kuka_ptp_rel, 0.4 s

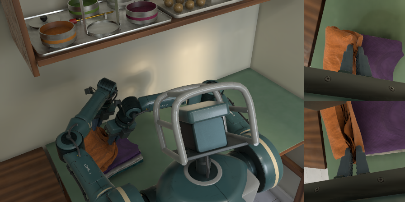R joints 101 9 -91 90 -96 69 -105, 486 102 169, 32 32 -89, 20 -94 -27, 8. L joints 98 13 -90 61 -103 102 55, 601 131 169, 16 30 -94, 19 -94 -27, 8. Torso joints 315. Base. Camera -467 377 1075, 73 -35 -59, -46 -89 -4

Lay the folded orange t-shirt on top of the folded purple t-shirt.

R: PTP_REL {A1 -0.37, A2 0.59, A3 -0.25, A4 0.49, A5 -0.40, A6 -0.46, A7 -0.05}
R: GRIP(7.6)
L: PTP_REL {A1 -0.31, A2 -0.75, A3 -0.19, A4 -0.93, A5 -0.08, A6 -0.17, A7 -0.17}
L: GRIP(6.7)
